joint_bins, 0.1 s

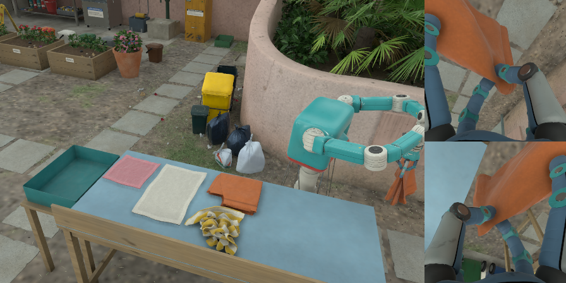R joints 98 38 -66 84 102 -101 67, 478 -113 1119, 0 2 -100, 100 1 0, 2, tips 0 -8 120, 76 0 122, 0 8 119, -75 0 122. L joints 97 42 -66 85 -78 101 -114, 483 102 1123, -1 2 -100, -100 -1 1, 2, tips 0 7 122, 76 0 121, 0 -8 120, -75 0 122. Torso joints 461. Base. Camera 395 -1805 2095, -46 70 -54, 82 57 5

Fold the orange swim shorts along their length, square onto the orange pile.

128 129 128 129 128 128 128 0 128 128 128 128 128 128 128 128 128 128 128 128 128 127 128 128 128 128 129 0 128 128 128 128 128 128 128 128 128 128 128 128 128 114 128 128
